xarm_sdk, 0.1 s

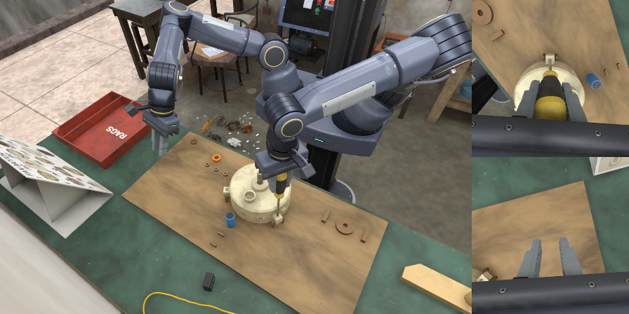R 570 -289 1046, 34 -6 -94, -17 -99 0, 24. L 515 81 1069, 0 0 -100, 83 -56 0, 29. Base. Camera 917 270 1673, -52 -41 -75, -56 83 -7
right.set_servo_cartesian([569.7, -289.1, 1045.6, 180.0, -20.4, -9.8])
right.set_gripper_position(184)
left.set_servo_cartesian([514.5, 80.6, 1068.7, 180.0, -0.1, 56.2])
left.set_gripper_position(223)
base.move(0.0, 0.0, 0.0)

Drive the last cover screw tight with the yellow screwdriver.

right.set_servo_cartesian([570.0, -288.9, 1045.5, 180.0, -20.4, -9.8])
left.set_servo_cartesian([513.7, 81.9, 1066.0, 180.1, 0.0, 25.8])
left.set_gripper_position(1)
base.move(0.1, 0.0, 0.0)
